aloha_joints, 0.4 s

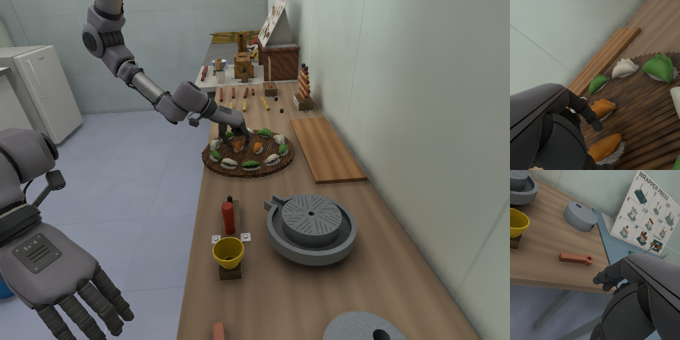R joints -25 5 119 3 -57 3, 342 -291 108, 0 0 -100, 100 0 0, 96, tips 15 -12 123, 26 105 124, 5 106 125, -16 106 122, -40 102 103. L joints -44 0 101 -61 -32 72, 203 333 39, 5 23 -97, -87 -47 -16, 26, tips 15 -18 124, 23 -74 125, 5 -43 74, -11 -40 66, -27 -38 59. Torso joints 589. Base. Camera 677 -385 483, -42 73 -54, 88 47 -4
[-0.770, -0.005, 1.760, -1.072, -0.562, 1.261, 0.27, 0.015, -0.018, 0.124, 0.023, -0.074, 0.125, 0.005, -0.043, 0.074, -0.011, -0.040, 0.066, -0.027, -0.038, 0.059, -0.429, 0.095, 2.079, 0.054, -1.003, 0.055, 1.00, 0.015, -0.012, 0.123, 0.026, 0.105, 0.124, 0.005, 0.106, 0.125, -0.016, 0.106, 0.122, -0.040, 0.102, 0.103, 0.589, 0.000, 0.000, 0.000]

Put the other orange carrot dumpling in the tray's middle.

[-0.811, -0.037, 1.955, -0.853, -0.667, 0.962, 0.33, 0.015, -0.013, 0.124, 0.023, -0.079, 0.125, 0.005, -0.044, 0.074, -0.011, -0.040, 0.065, -0.027, -0.038, 0.060, -0.428, 0.095, 2.078, 0.054, -1.003, 0.055, 1.00, 0.015, -0.012, 0.123, 0.026, 0.105, 0.124, 0.005, 0.106, 0.125, -0.016, 0.106, 0.122, -0.040, 0.102, 0.103, 0.589, 0.000, 0.000, 0.000]
